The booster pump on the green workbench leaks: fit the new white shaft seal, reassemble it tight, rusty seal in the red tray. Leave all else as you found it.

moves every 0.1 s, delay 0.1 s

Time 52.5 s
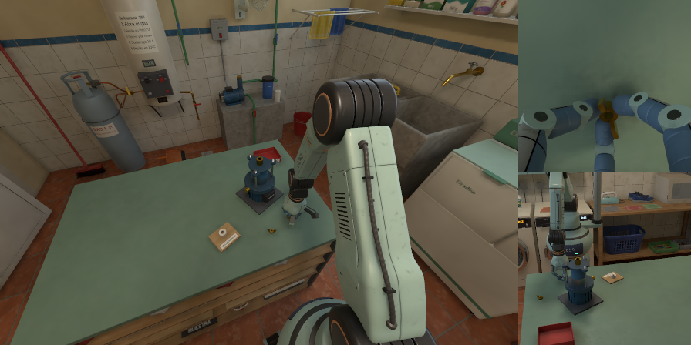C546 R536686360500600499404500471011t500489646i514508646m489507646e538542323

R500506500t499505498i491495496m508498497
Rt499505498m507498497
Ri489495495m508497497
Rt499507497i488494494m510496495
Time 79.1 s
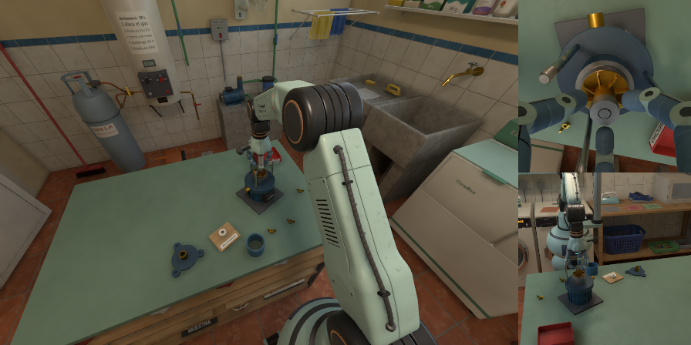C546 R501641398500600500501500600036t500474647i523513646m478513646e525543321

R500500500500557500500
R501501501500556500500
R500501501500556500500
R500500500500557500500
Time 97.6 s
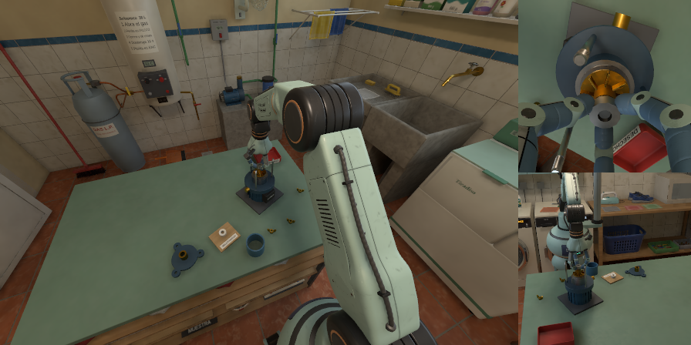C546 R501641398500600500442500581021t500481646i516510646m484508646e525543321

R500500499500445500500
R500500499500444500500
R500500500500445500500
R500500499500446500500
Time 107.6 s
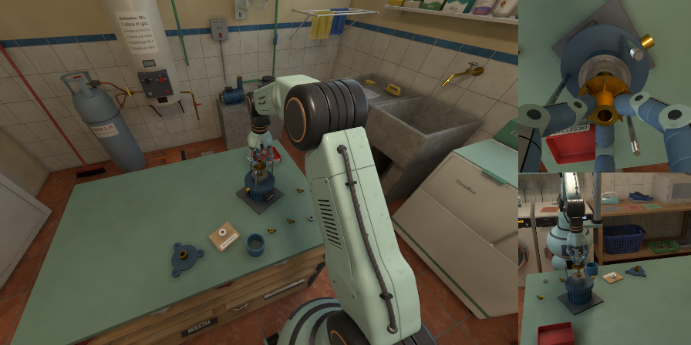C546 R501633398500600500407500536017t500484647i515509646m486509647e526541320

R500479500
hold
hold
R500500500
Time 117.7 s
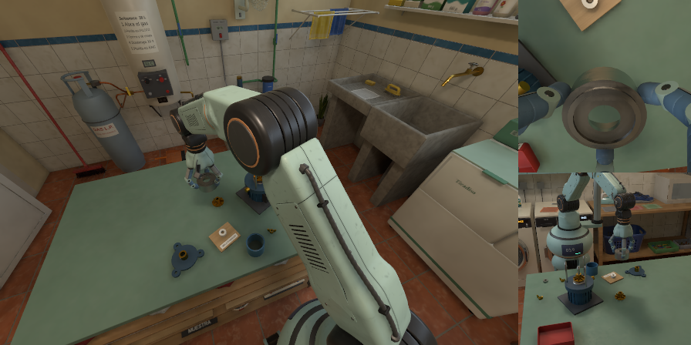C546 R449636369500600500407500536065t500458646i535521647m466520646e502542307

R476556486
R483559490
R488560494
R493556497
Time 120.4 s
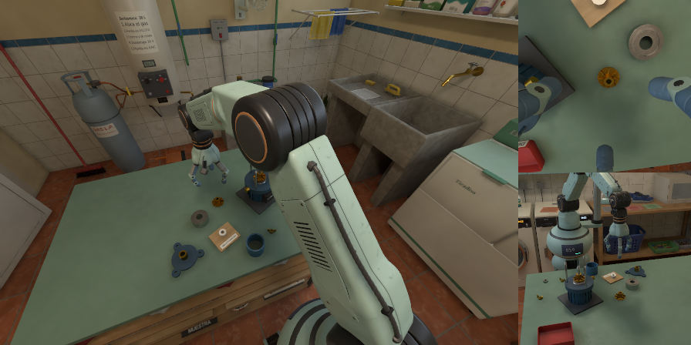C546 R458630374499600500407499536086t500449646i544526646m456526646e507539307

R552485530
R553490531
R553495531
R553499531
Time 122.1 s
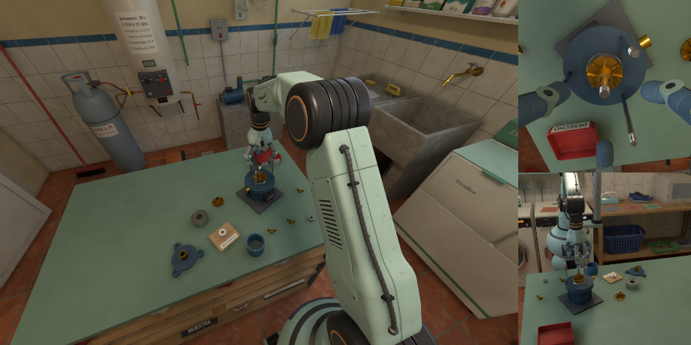C546 R501633398500600500406500535067t500459646i537521646m464521646e526541319

R500534500t500511500i490494500m510494500
R500533500t500505500i492495500m504497500
R500525500t500503500i496498500m504497500
R500516500i499499500m502499500
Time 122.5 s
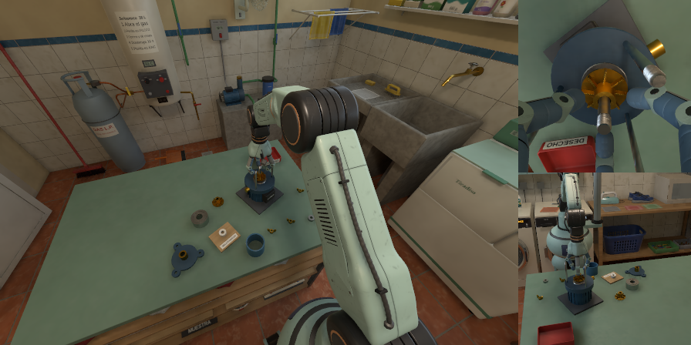C546 R501648398500600500406500535042t500472646i526515646m474515646e524546323

R500509500t500506498i495497498m507496498
Rt500502499i497498499m503499499
Rt500506498i491495497m508495497
Rt500498501i501501501m498501501
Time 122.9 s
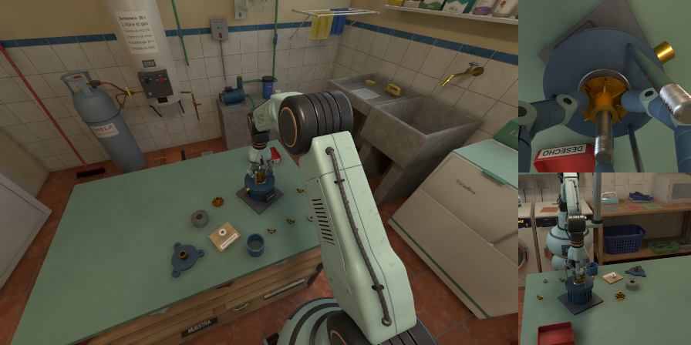C546 R501652398500600500406500535033t500476645i522513645m479512645e524548325

Rt500502502i499499502m501499502
Ri500500502m501500502
Rt500504501i497498501m503498501
Rt500506500i496497500m505497500
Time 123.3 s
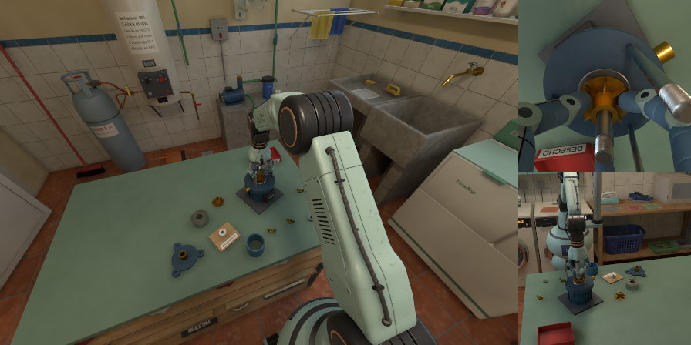C546 R501652398500600500406500535029t500478647i519511647m481511647e524548324

Rt500506500i496497500m505497500
Rt500506500i495497500m505497500
Rt500502499i499500499m501499499
Rt500505497i494497497m506497497
Rt500509495i489494494m511494494
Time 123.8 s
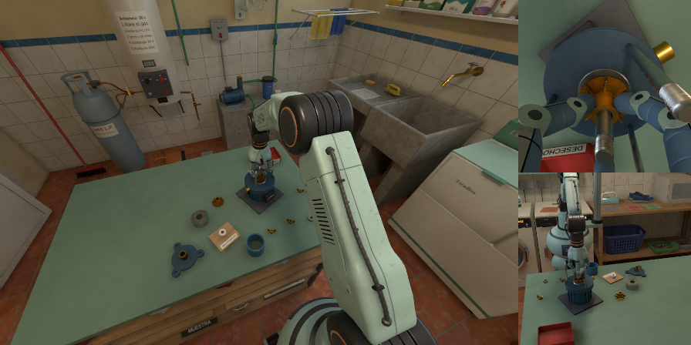C546 R501652398500600500406500535020t500483648i516509647m484509647e524548324

Rt500512494i486491492m514492492
R500498500
R500488500i487492493
R500475500
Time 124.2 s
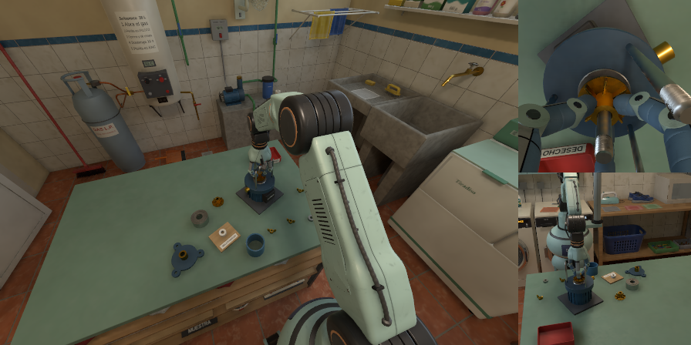C546 R501652398500600500406500535018t500484646i515509646m486509646e524548324

R500458500
R500447500
R500451500
R500462500
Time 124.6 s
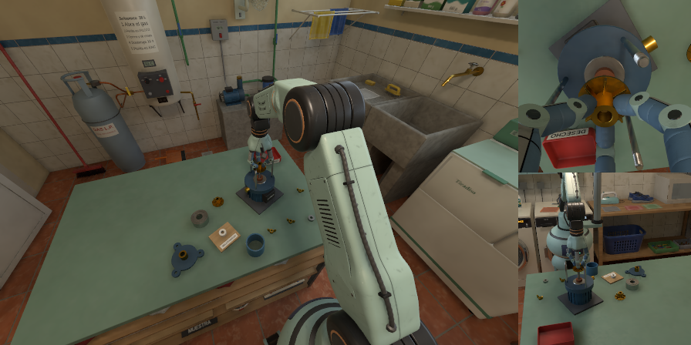C546 R501636398500600500406500535018t500484646i515509646m486509646e526541320

R500480500
hold
Rm512491493
hold
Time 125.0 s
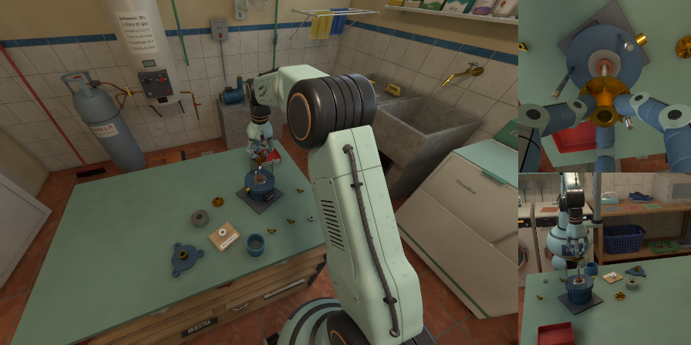C546 R501625398500600500406500535018t500484646i515509646m486509646e526539317

R501499499
R505494498
R512490495
R527491488
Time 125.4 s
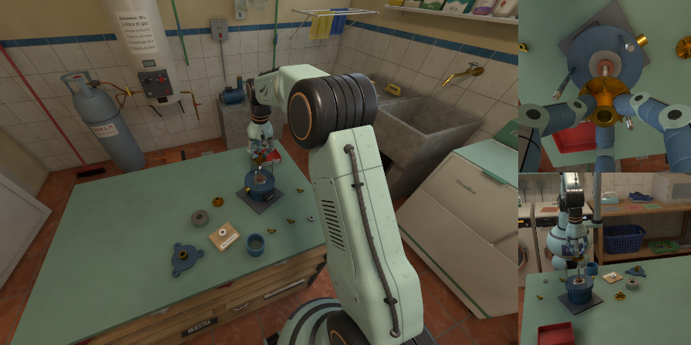C546 R502625397500600500406500535018t500484646i515509646m486509646e527538317

R542496481
R551503478
R554511476i488491493m511491493
R551522478
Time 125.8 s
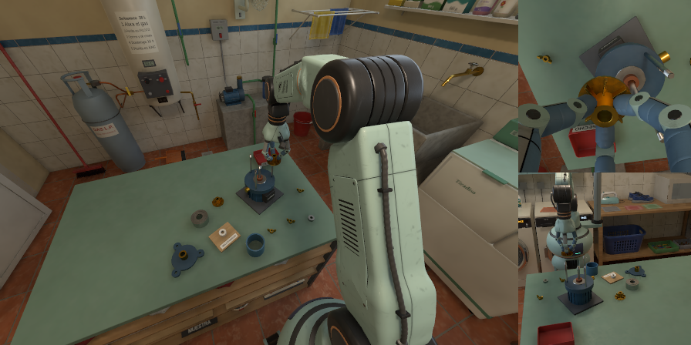C546 R518623390500600500406499535017t500484646i515509646m486509646e535530310

R546532480
R539542483
R532549486
R524555489
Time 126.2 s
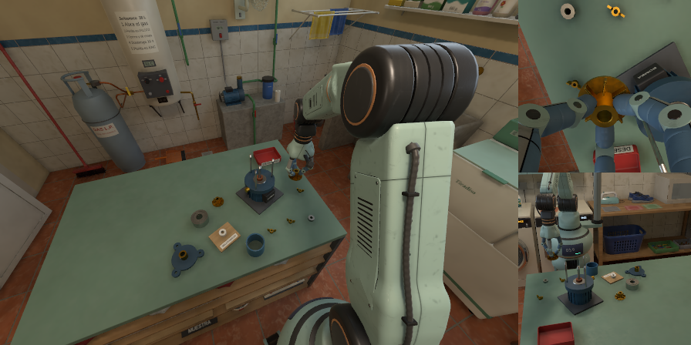C546 R539637381499600500406499535018t500483646i515509646m486509646e542527307

R517556493
R512559495
R508560496
R504554498
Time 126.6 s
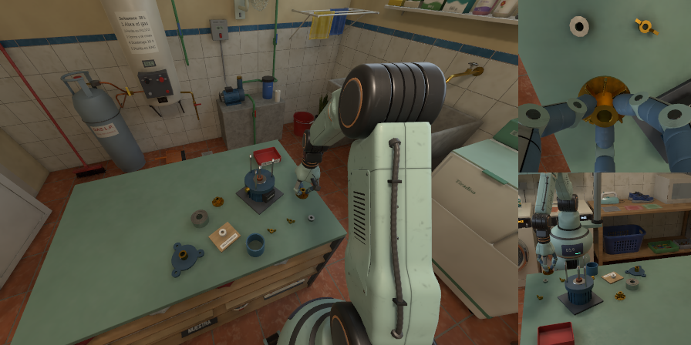C546 R548662378500600500406500535018t500483646i515509646m486509646e545536318

R501545499
R500532500
R500519500
R500508500
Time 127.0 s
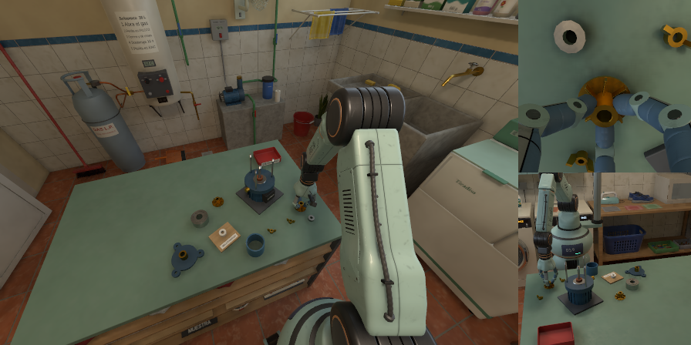C546 R549682377500600500406500535017t500483646i515509646m486509646e546547328

R500502500
hold
Ri488491493m511490494
Rt500509496i491493495m508493495
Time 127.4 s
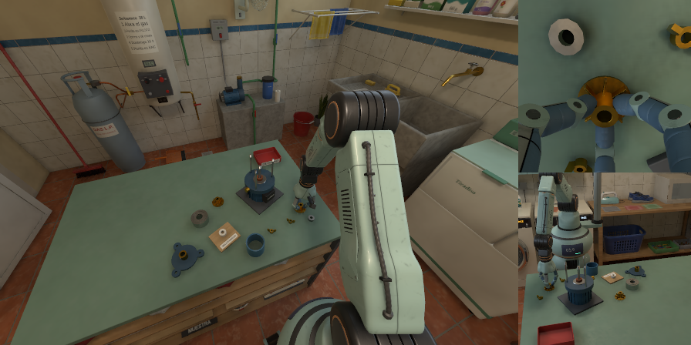C546 R549684377500600500406500535017t500483646i515509646m486509646e546549329

Rt500503499i497498499m503498499
Rt500499500i501501500m499501500
R500499500t500497500i503502500m498502500
R500497500t500495500i504502500m496502500
R500486500t500488500i510506500m489506500
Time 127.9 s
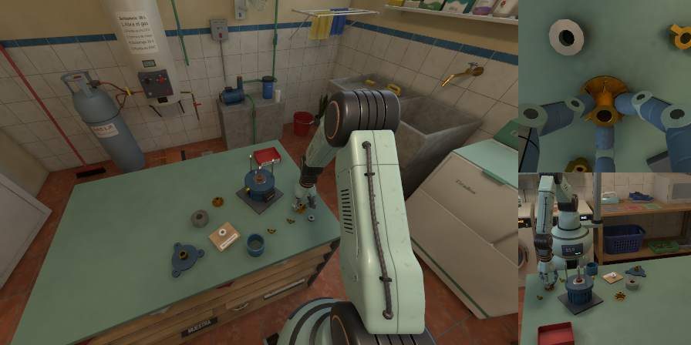C546 R549684377500600500406500535023t500481647i517510646m484510646e546549329

R500472500t500490500i508504500m491505500
R499457500t500494500m494503500
R497448501
R493442503
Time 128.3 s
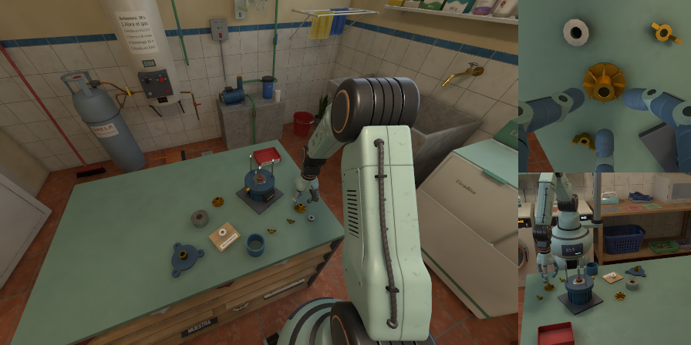C546 R548670377500600501406500535042t500471647i525514646m475515646e546541323

R489441504
R484445507
R479447510
R472452513
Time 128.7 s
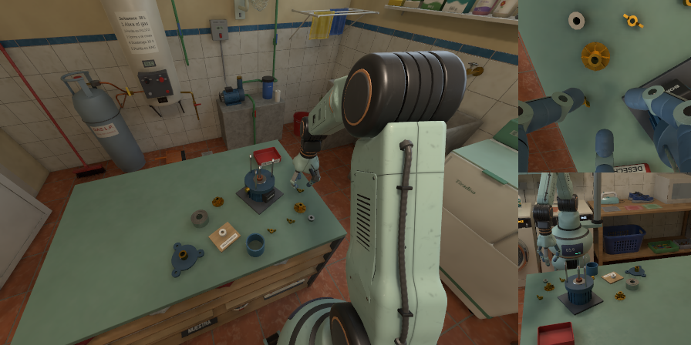C546 R543644380500600501406500535043t500470647i525514646m475515646e544530311

R464455517
R457466519
R451476522
R447485524
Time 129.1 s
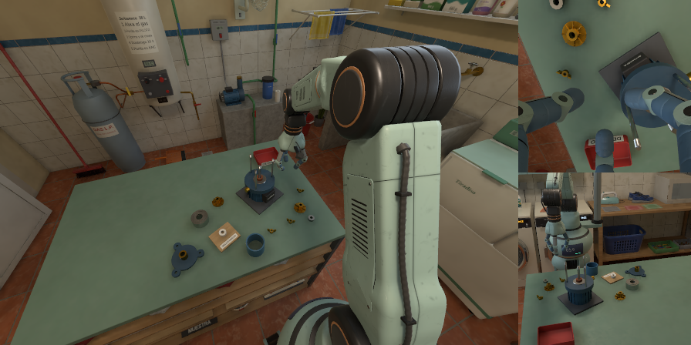C546 R526627387500600500406500535043t500470647i525514646m475515646e538528307

R447494524
R455501520
R465507515
R480511509
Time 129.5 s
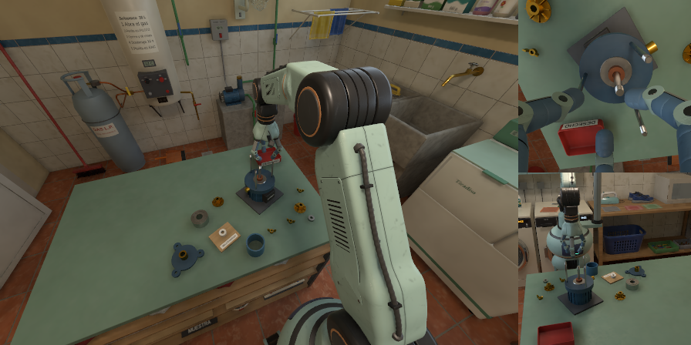C546 R505625396501600500406501535043t500470647i525514646m475515646e529536315

R492513504
R499508501
hold
hold
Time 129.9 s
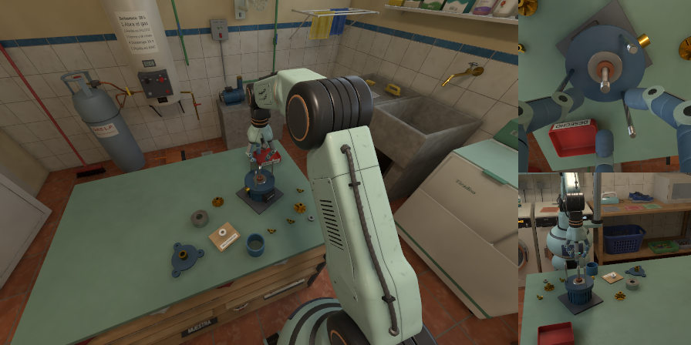C546 R501629398500600500406500535043t500470647i525514646m475515646e526540318

hold
R499512500
R499526500
R499537500
R500542500
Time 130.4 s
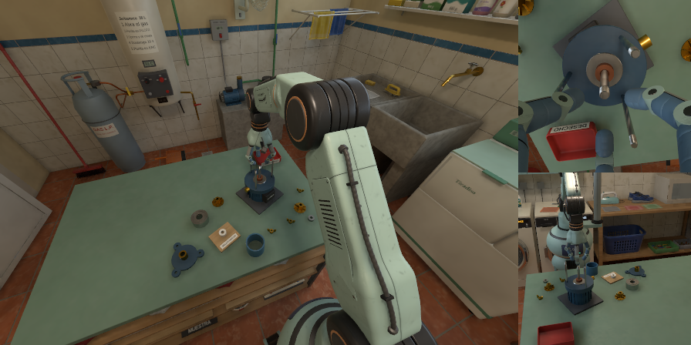C546 R501634398500600500406500535043t500470647i525514646m475515646e526541320

R500545500
R500542500
R500533500
R500523499
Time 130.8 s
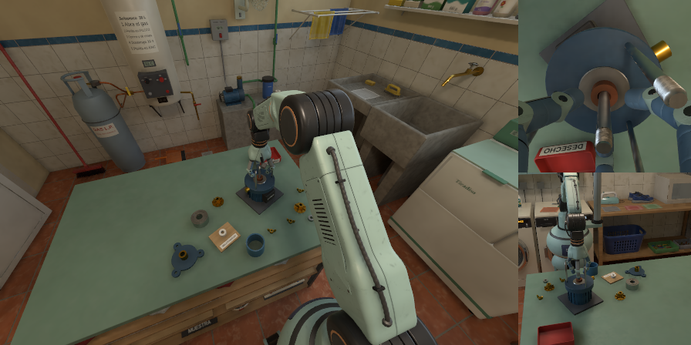C546 R501653398500600500406500535043t500470647i525514646m475515646e524548325

R500511499
hold
hold
Rt500506500i496498501m504498501
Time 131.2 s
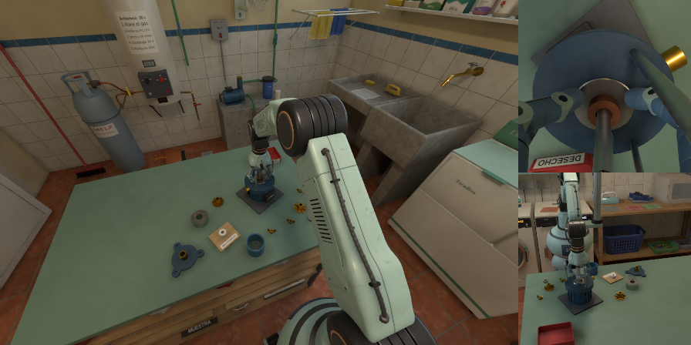C546 R501659398500600500406500535042t500470647i525514646m475514646e523550326

hold
Rt500506500i496498500m504498500
R500501500t500499500i495497500m505497500
Ri495497500m505497500
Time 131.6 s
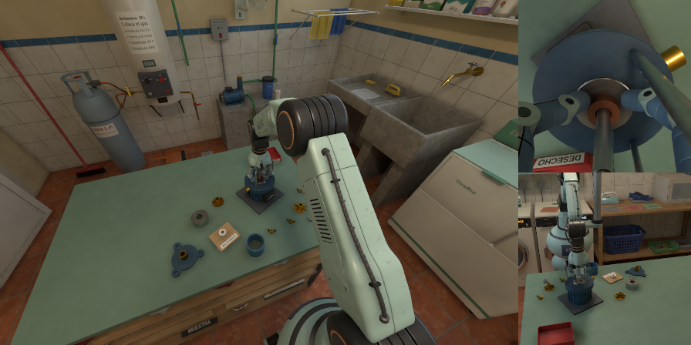C546 R501659398500600500406500535033t500477647i522512647m478513647e523550326

Ri495497500m505497500
Ri495497500m505497500
Ri495497500m505497500
Rt500504499i496498498m504498498
Rt500509497i491495495m509495495
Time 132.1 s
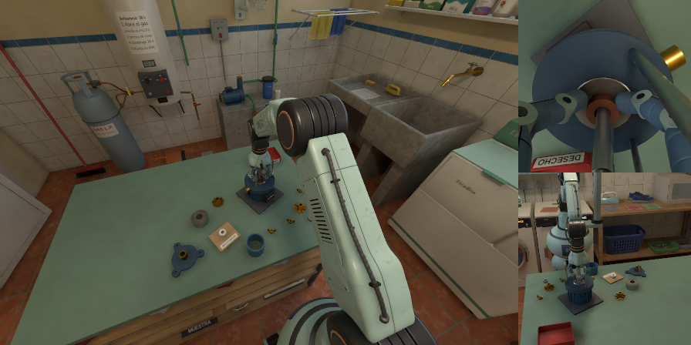C546 R501658398500600500406500535028t500474647i517509648m483510648e523550326

Rt500512496i486492492m514492492
Rt500509496
R501496500
R501488500
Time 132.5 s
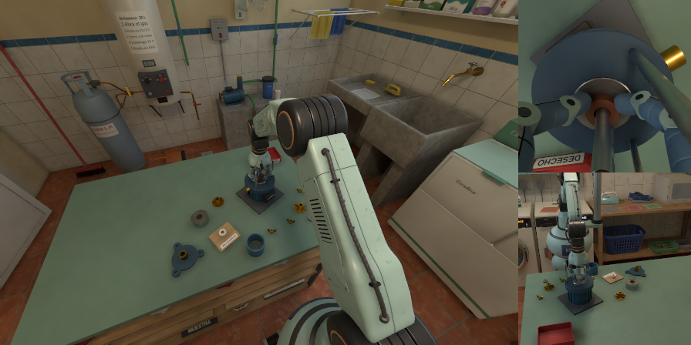C546 R501659398500600500406500535023t500478646i516509646m484509646e523550326

R501476500
R501465500
R501457500
R501452500
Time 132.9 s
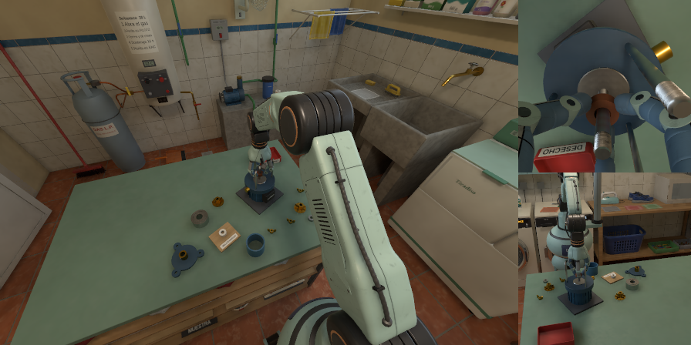C546 R501649398500600500406500535023t500478645i516509646m484510646e524546323

R501456500
R501466500
R500480500
R499491500
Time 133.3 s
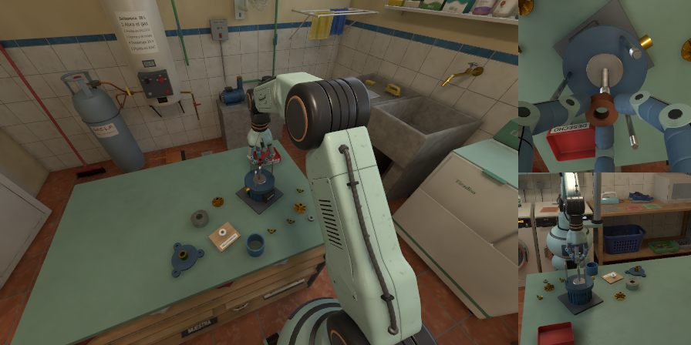C546 R501631398500600500406500535023t500478646i516508646m484509646e526540319

hold
hold
hold
R504495503
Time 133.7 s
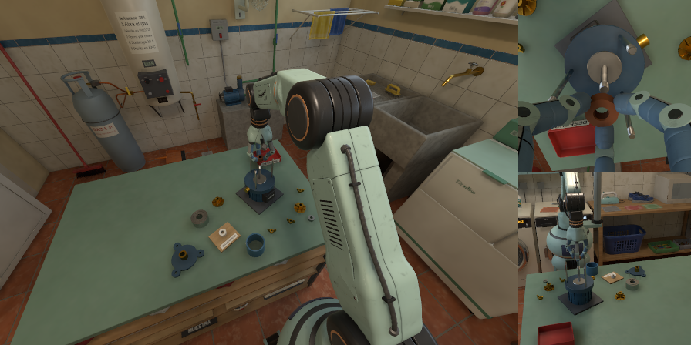C546 R501629398500600500406500535023t500478646i516508646m484509646e526540318

R511491507
R526492515
R540496523
R548504529
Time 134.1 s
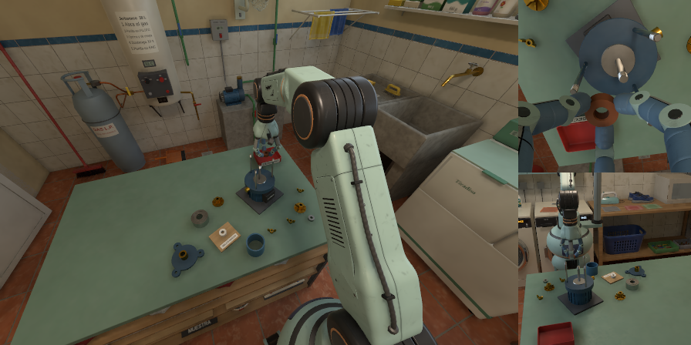C546 R509626402500600500406500535023t500478646i516508646m484509646e529540320

R551512531
R547522529
R544532527i487494493
R537542523
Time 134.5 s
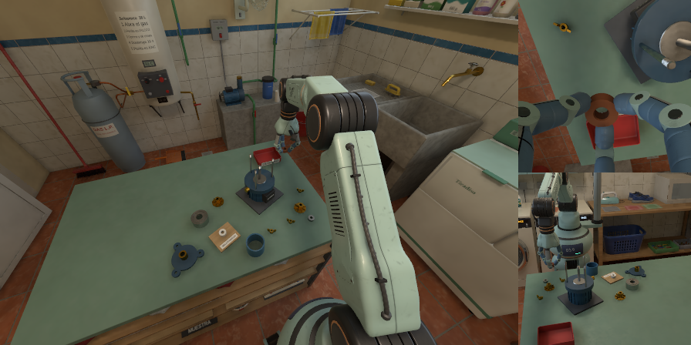C546 R530633415500600500406500535023t500478646i516508646m484509646e537550329

R531550519
R523556514
R517559510
R510559507
